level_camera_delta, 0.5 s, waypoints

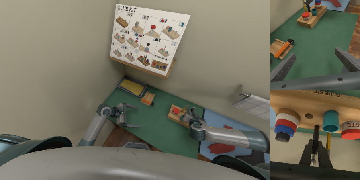R 445 696 292, 39 58 71, -88 0 48, 17. L 16 680 239, 76 65 7, 10 0 -100, 127. Base. Head 6 54. Camera 799, 0 81 58, 100 0 0

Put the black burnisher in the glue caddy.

R500510500500500500494 L500500500 B500500500
